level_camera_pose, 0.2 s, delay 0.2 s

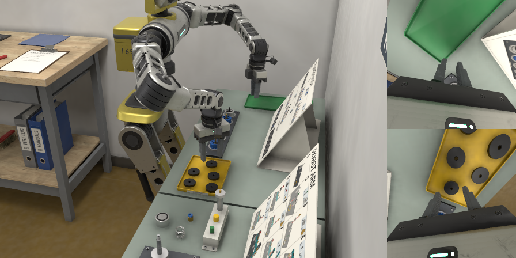R 52 774 1214, 0 100 0, -91 0 -42, 52. L 255 747 1656, -1 100 0, 26 0 -97, 24. Base. Camera 821, -1 48 87, 100 1 0
R513694554500600500409500458052 L564687664499600500526500403024 B500500500

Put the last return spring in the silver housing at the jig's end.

R513694553 L589687668500600500526500403024
